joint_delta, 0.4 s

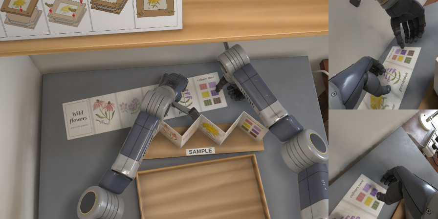R joints 9 71 -55 36 39 -97 107, 647 -166 29, -2 43 -90, 2 -90 -43, 31, tips 15 24 124, 21 70 125, 4 70 125, -12 71 122, -28 73 109. L joints 9 60 -58 56 47 -54 2, 656 -14 32, 5 -6 -100, -82 57 -8, 40, tips 15 -16 125, 21 -72 126, 4 -71 126, -12 -73 122, -28 -73 109. Torso joints 529. Base. Camera 180 133 1229, 34 -7 -94, -20 -98 0

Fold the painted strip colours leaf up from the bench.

R503496500510497499510499t500500500i500500500m500500500l500500500 L476496502499427510617491t500492500i500502500m500501499r500503500l500500500 B500500500
